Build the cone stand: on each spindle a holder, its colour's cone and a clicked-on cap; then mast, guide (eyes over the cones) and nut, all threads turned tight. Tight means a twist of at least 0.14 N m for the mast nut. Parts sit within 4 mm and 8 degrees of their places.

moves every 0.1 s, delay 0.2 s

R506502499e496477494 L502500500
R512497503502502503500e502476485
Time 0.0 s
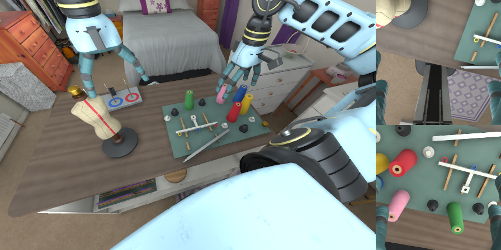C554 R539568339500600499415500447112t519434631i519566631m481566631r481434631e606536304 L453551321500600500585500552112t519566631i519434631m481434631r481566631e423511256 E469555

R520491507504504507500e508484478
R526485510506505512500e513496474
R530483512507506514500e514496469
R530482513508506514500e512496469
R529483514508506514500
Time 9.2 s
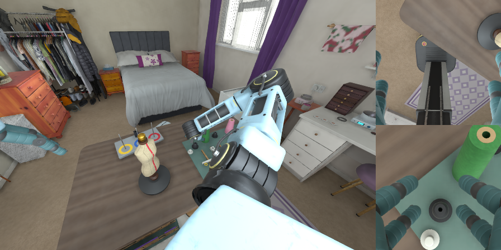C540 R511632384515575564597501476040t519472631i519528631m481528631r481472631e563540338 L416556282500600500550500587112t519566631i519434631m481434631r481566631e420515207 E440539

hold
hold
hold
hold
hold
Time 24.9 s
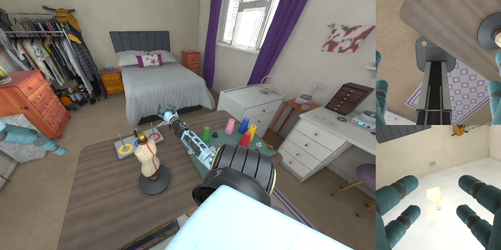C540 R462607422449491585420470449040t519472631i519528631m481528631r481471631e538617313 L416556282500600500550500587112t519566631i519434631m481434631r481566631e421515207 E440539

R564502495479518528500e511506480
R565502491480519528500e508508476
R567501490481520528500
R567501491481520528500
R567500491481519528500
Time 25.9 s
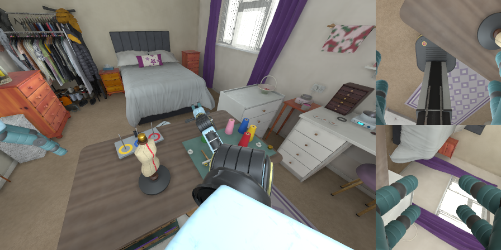C540 R516609419493527596466409523040t519472631i519528631m481528631r481471631e551619300 L416556282500600500550500587112t519566631i519434631m481434631r481566631e420515207 E440539

hold
hold
hold
R525500499494506509500
R547501497488512518500
R566501495483517525500
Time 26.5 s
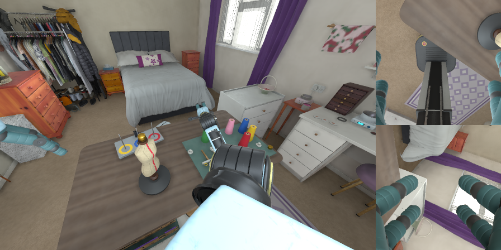C540 R520609418496530595472408528040t519472631i519528631m481528631r481471631e551619299 L416556282500600500550500587112t519566631i519434631m481434631r481566631e420515207 E440539

R571502494481519528500e501497511
R572502490481520529500
R570503485483520530500
R565503474486521530500
R560505464489522531500
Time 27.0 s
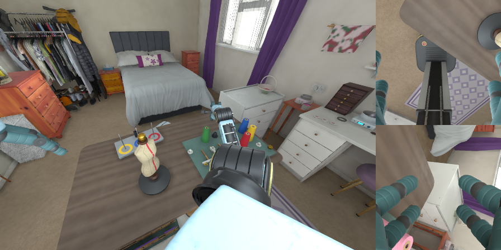C540 R543609416503549587509413549040t519472631i519528631m481528631r481471631e552618301 L416556282500600500550500587112t519566631i519434631m481434631r481566631e420515207 E440539

R557506456491523532500
R556507453492523532500
R556507453492523532500
R556508454491522532500
R556509454491522532500
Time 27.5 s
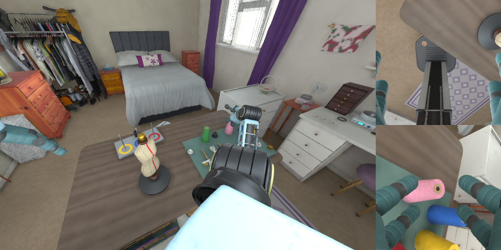C540 R567610401501564577559437551040t519472631i519528631m481528631r481471631e549619299 L416556282500600500550500587112t519566631i519434631m481434631r481566631e420515207 E440539

R556510455491522531500
R552512459491524532500
R547516464491523532500
R539528470493518524500
R531541475
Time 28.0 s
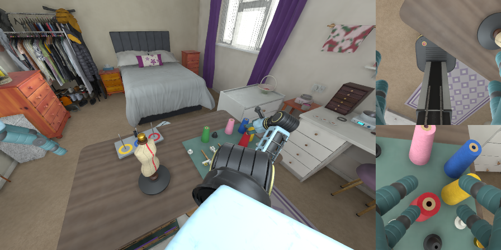C540 R589613382493571570592478531040t519472631i519528631m481528631r481471631e550619300 L416556282500600500550500587112t519566631i519434631m481434631r481566631e420515207 E440539

R521554483498504505500
R512557491
R505543497
hold
R502509500
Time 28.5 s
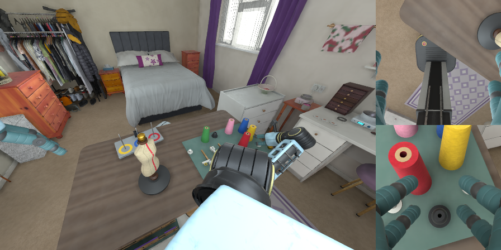C540 R600629372488573568598501517040t519472631i519528631m481528631r481471631e550619298 L416556282500600500550500587112t519566631i519434631m481434631r481566631e420515208 E440539

hold
hold
hold
hold
R502502501
R502503501
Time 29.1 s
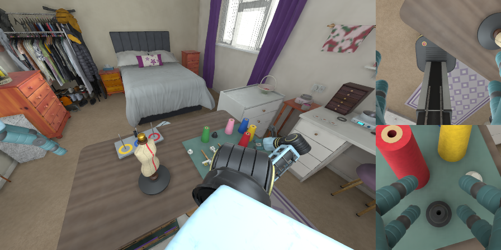C540 R600635371488573567599500517040t519472631i519528631m481528631r481471631e549620296 L416556282500600500550500587112t519566631i519434631m481434631r481566631e420515207 E440539

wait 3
R502512501
R502522501
R501527501
R501526501
R502522500
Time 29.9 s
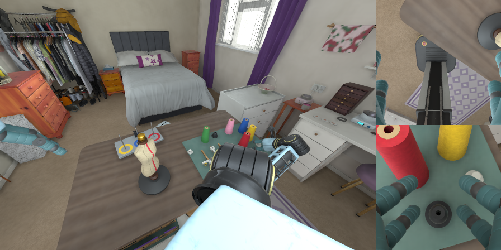C540 R600638372488573567599500517040t519472631i519528631m481528631r481471631e548621296 L416556282500600500550500587112t519566631i519434631m481434631r481566631e420515208 E440539

R502519500
R502513500
hold
hold
hold
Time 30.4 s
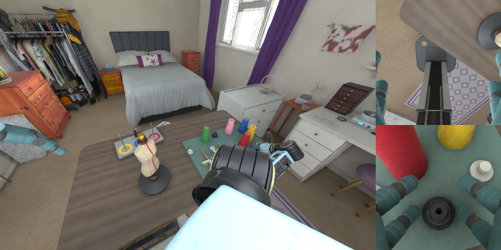C540 R600646372488573567599500517040t519472631i519528631m481528631r481471631e546621295 L416556282500600500550500587112t519566631i519434631m481434631r481566631e420515207 E440539

hold
Rm500490501r500510501
Rm500483496r500517496
Rm500483496r500517496
Rm500483494r500517494
Rm500483494r500517494
hold
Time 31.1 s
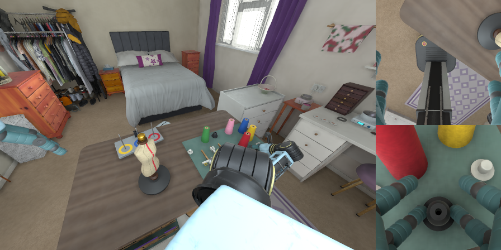C540 R600646372488573567599500517040t519472631i519528631m481520630r481480630e546621295 L416556282500600500550500587112t519566631i519434631m481434631r481566631e420515207 E440539

hold
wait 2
R502479501
R502455501
R500435501
R495432502500500500500
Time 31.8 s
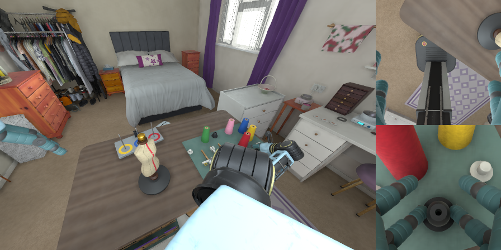C540 R600643372488573567599500517040t519472631i519528631m481519630r481481630e546621295 L416556282500600500550500587112t519566631i519434631m481434631r481566631e420515207 E440539

R480439504500498500500
R464450508500495500500e503499498
R448467511500492500500e501503485
R438482513500490501500e495506483
R432492514500489501500e485508489
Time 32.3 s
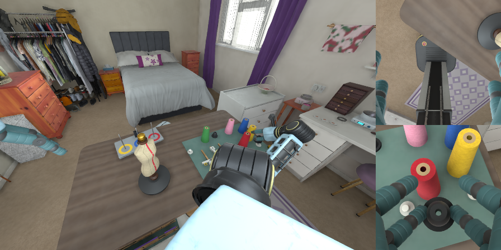C540 R593617373488573567598499519040t519472631i519528631m481519630r481481630e551619298 L416556282500600500550500587112t519566631i519434631m481434631r481566631e420515207 E440539

R430496514500489502500
R429497515500489501500
R429498515500489501500
R429497515500489501500
R430497514500489501500
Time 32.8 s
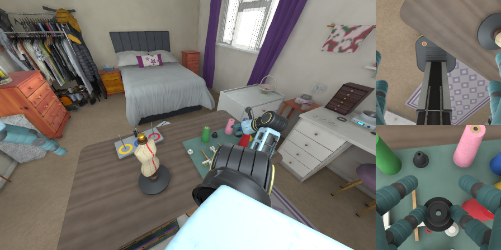C540 R564613379478574564594499533040t519472631i519528631m481519630r481481630e547621295 L416556282500600500550500587112t519566631i519434631m481434631r481566631e420515208 E440539

R430496514500489501500
R430497514501489501500
R430497514501489501500
R429497514500489502500
R429496514500489501500
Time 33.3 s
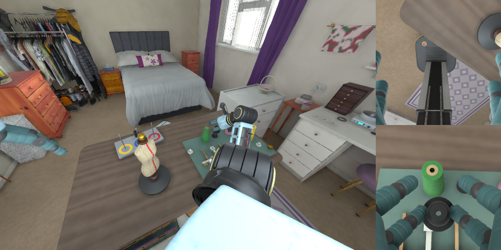C540 R534611385469574560589499546040t519472631i519528631m481519630r481481630e539623297 L416556282500600500550500587112t519566631i519434631m481434631r481566631e420515207 E440539

R429496514500489501500
R430496514500489501500
R430496514500489501500
R430496514500490501500
R430496515501490501500
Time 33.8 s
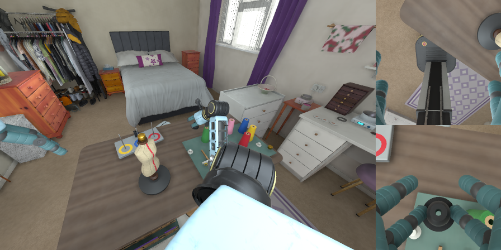C540 R504610390460574555581500559040t519472631i519528631m481519630r481481630e532622304 L416556282500600500550500587112t519566631i519434631m481434631r481566631e420515207 E440539

R430496514501490501500e475488525
R430496514501489501500
R430496514500489501500
R430496514500489501500
R430496514500490501500
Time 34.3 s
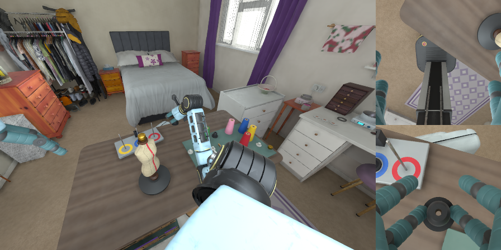C540 R475608396453574549571500570040t519472631i519528631m481519630r481481630e523618314 L416556282500600500550500587112t519566631i519434631m481434631r481566631e421515207 E440539

R431498514501490501500
R438506512501491501500
R450514510501492501500
R469515506
hold
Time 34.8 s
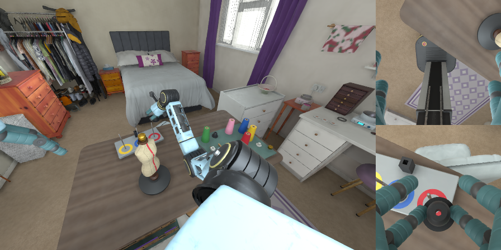C540 R446607401446574541561500579040t519472631i519528631m481519630r481481630e511610323 L416556282500600500550500587112t519566631i519434631m481434631r481566631e421515207 E440539

hold
hold
R501501501
hold
hold
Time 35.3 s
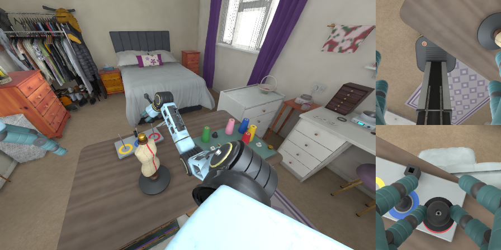C540 R440610402445573540558500581040t519472631i519528631m481519630r481481630e507608324 L416556282500600500550500587112t519566631i519434631m481434631r481566631e421515207 E440539

hold
hold
hold
R502500499
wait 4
R502503500
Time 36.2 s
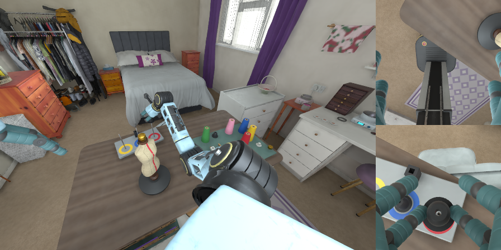C540 R440610402445573540558500581040t519472631i519528631m481519630r481481630e507608324 L416556282500600500550500587112t519566631i519434631m481434631r481566631e421515207 E440539

R503505500
R503508500
R502508500
R502509500
R502508500
R502508500
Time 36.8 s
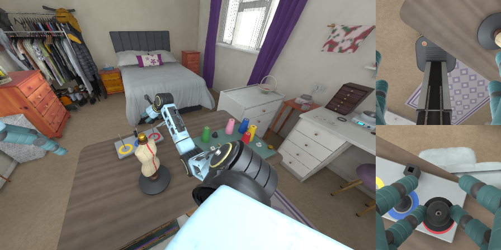C540 R440612402445573540558500581040t519472631i519528631m481519630r481481630e508609323 L416556282500600500550500587112t519566631i519434631m481434631r481566631e421515207 E440539

R502508500
hold
R502504500
hold
hold
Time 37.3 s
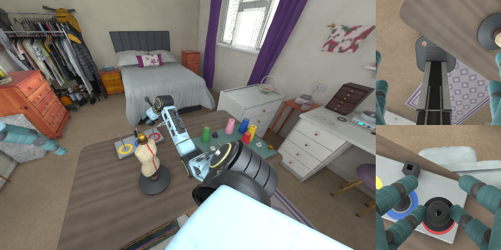C540 R440615402445573540558500581040t519472631i519528631m481519630r481481630e508610322 L416556282500600500550500587112t519566631i519434631m481434631r481566631e421515207 E440539

hold
R502519500
R502536500
R502551500
R502554500
R502553500
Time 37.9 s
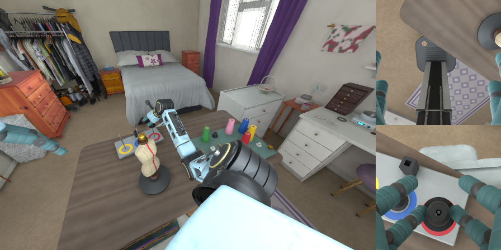C540 R440622402445573540558500581040t519472631i519528631m481519630r481481630e509611321 L416556282500600500550500587112t519566631i519434631m481434631r481566631e421515207 E440539

R502549500
R502539500
R502528499
R503516500
hold
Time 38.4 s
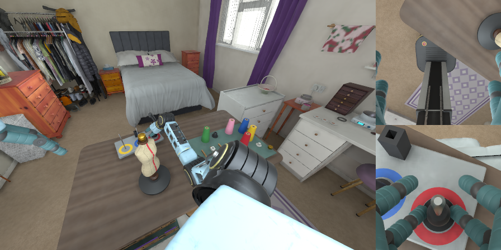C540 R440641402444573540558500581040t519472631i519528631m481519630r481481630e511615316 L416556282500600500550500587112t519566631i519434631m481434631r481566631e421515207 E440539

hold
R502502500
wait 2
Rm500512500r500488500
Rm500511500r500489500
Rm500511499r500489499
